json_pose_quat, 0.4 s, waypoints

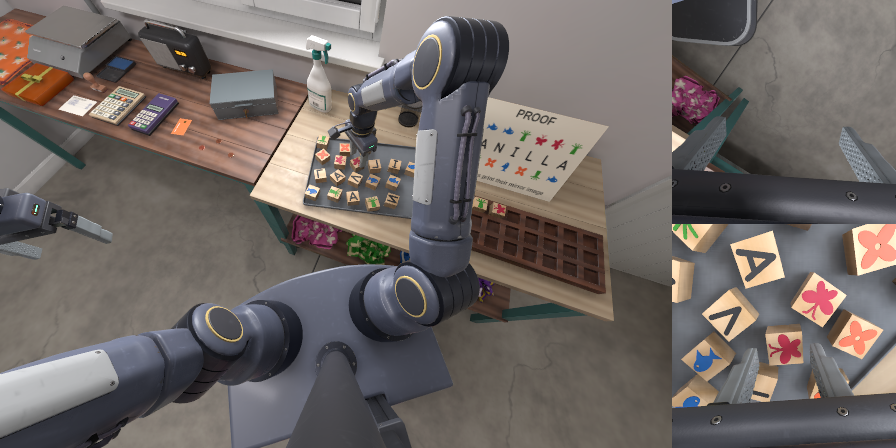R 527 -217 57, 0 0 -100, 97 25 0, 49. L 289 412 294, 0 0 -100, 0 100 0, 110. Base. Head -14 66. Camera 30 -14 709, 39 -10 -91, -25 -97 0
{"right": {"position": [0.527, -0.217, 0.057], "rotation": [0.000, -0.611, -0.792, 0.001], "gripper": 0.049}, "left": {"position": [0.289, 0.412, 0.294], "rotation": [0.001, 0.000, -1.000, 0.001], "gripper": 0.110}, "base": [0.000, 0.000, 0.000], "head": [-0.251, 1.150]}

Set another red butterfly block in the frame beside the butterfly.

{"right": {"position": [0.529, -0.219, 0.032], "rotation": [0.002, -0.611, -0.792, 0.000]}, "left": {"rotation": [0.000, 0.000, -1.000, 0.001]}}
